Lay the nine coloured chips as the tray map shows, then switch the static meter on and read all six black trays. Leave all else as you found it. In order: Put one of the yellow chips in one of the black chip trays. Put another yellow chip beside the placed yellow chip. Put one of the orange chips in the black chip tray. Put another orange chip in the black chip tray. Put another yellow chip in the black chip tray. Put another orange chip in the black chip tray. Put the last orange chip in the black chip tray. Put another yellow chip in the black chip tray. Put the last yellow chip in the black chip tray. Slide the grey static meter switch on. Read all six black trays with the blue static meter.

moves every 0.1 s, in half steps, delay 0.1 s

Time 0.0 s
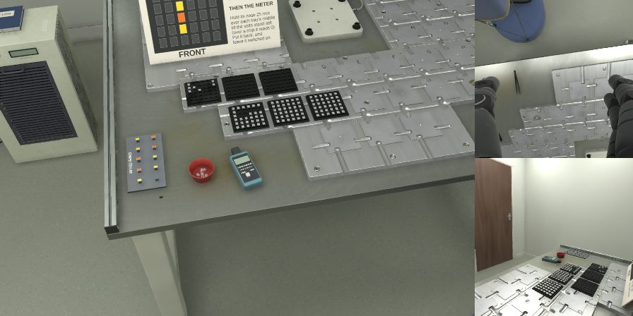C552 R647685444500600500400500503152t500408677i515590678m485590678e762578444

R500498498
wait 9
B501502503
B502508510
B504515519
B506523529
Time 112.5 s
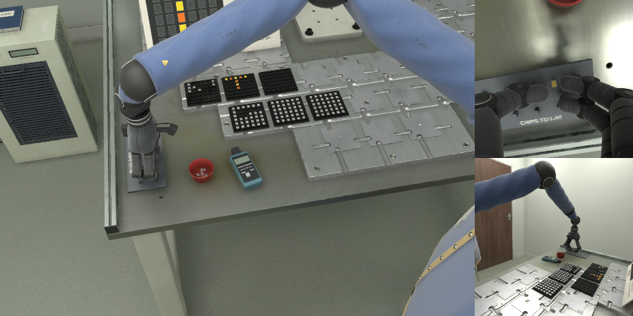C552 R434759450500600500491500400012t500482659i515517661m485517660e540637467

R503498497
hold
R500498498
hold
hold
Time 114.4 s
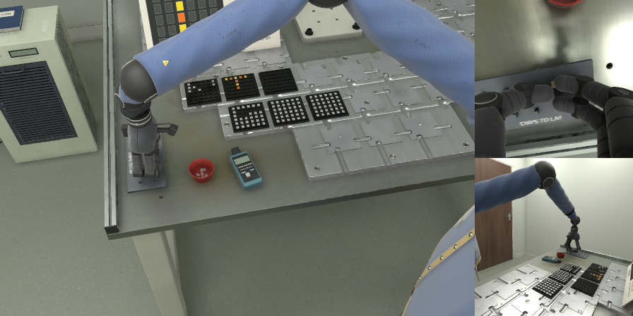C552 R434759450500600500491500400000t500488659i515510661m485509660e540637467

R505474503
R510460509
R517458516500504500500
R521466524500514500500e518484513
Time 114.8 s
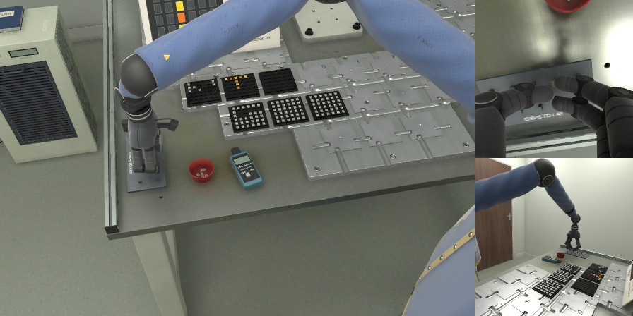C552 R436752452500600500490500400000t500488659i515510661m485508660e543633469

R534480537500528498500
R548488557500542498500
R560492573500552500500
R569494581500558500500e556508582
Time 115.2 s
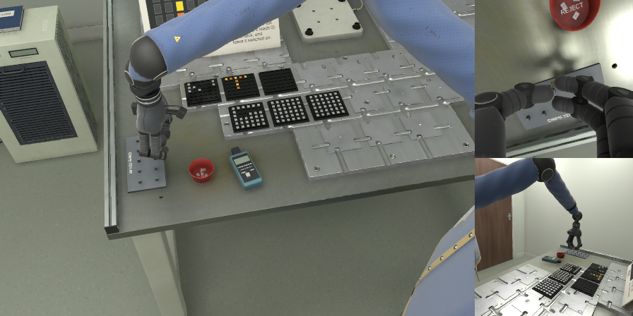C552 R443750461500600500468500405000t500488659i515510661m485508660e552632481

R572496584500560498500e559510578
R571496581500562498500e558514574
R569498581500562498500e560518573
R570498583500560498500e561518569
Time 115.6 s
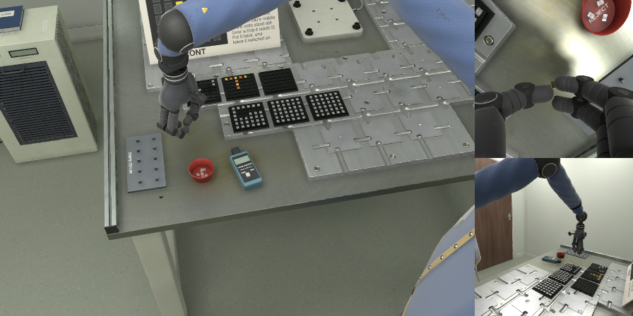C552 R458749479500600500430499429000t500488659i515510661m485508660e566633498

R570498583500560498500e564518565
R570498583500560498500e565518561
R571498581500560498500e564520557
R571496581500560498500e565520553
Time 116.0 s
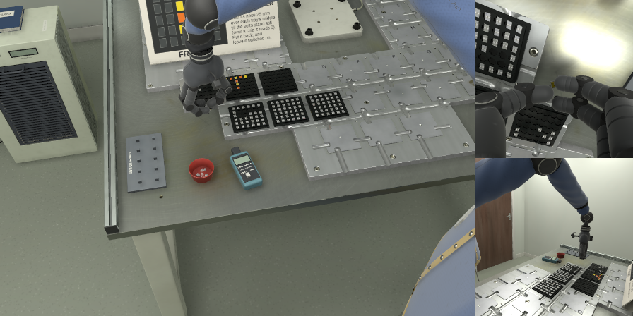C552 R473750498500600499406499466000t500488659i515510661m485508660e582636512

R562498575502554499500e559520545
R551498560502544499500e547518536
R538502544500532498500e533516527
R531504534500520498500e524512518
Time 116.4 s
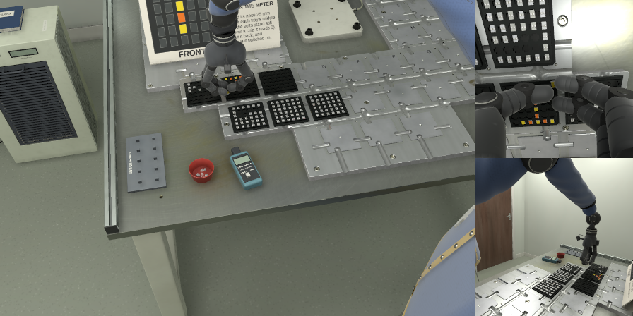C552 R486750514500600500400500504000t500488659i515510661m485508660e593639520

R526512529500510498500
R524522527
R519526521
R512522511502500500500
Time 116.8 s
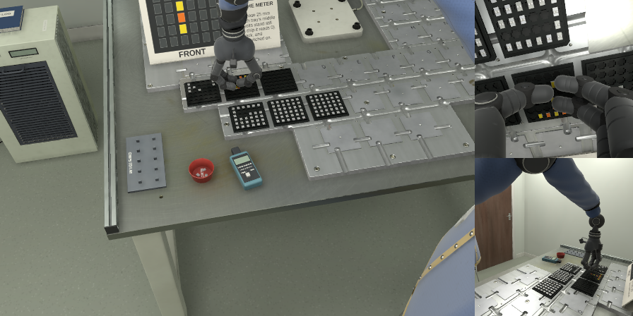C552 R491754520501600500400501509000t500488659i515510661m485508660e597642523

R502512500
R501504496
hold
hold
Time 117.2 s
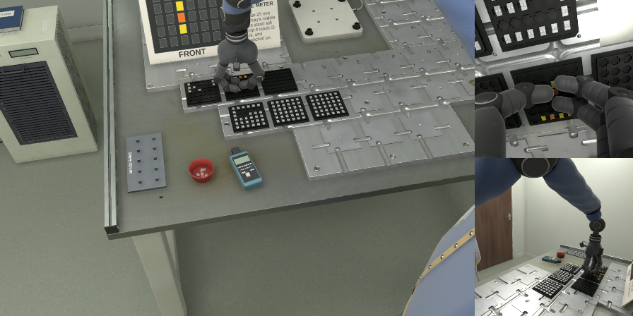C552 R492757521500600500400500509000t500488659i515510661m485508660e597643524

hold
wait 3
R499496496
hold
hold
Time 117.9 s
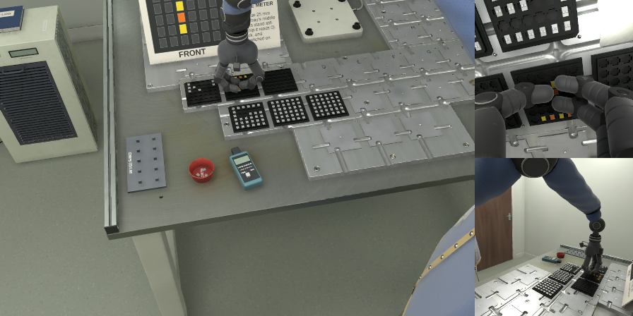C552 R491757521500600500400500509000t500488659i515510661m485508660e597643524

hold
R500500498
R500504498
hold
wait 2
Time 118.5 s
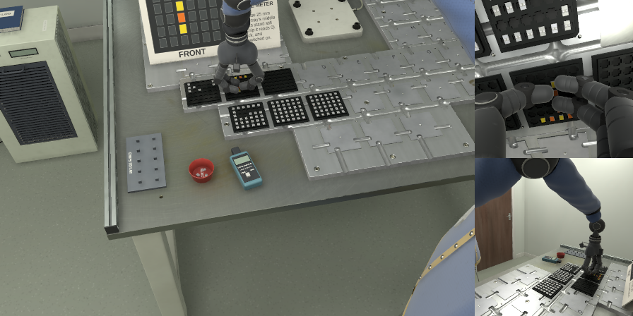C552 R491758521500600500400500509000t500488659i515510661m485508660e597644524

hold
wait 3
Rt500501500i500498499
Rt500499500i500499500
Rt500498500i500502500m500502500
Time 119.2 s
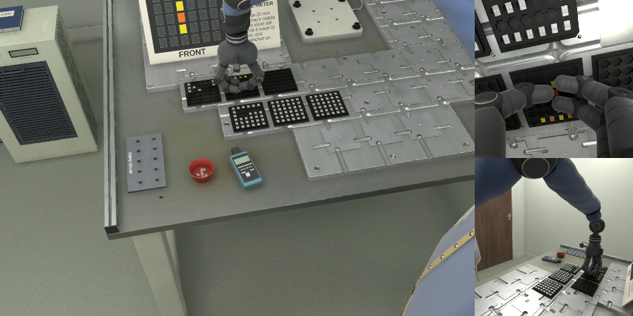C552 R491758521500600500400500509000t500488659i515510661m485508660e597644524

Rt500497500i500503500m500503500
Rt500494500i500508500m500508500
hold
Ri500504499
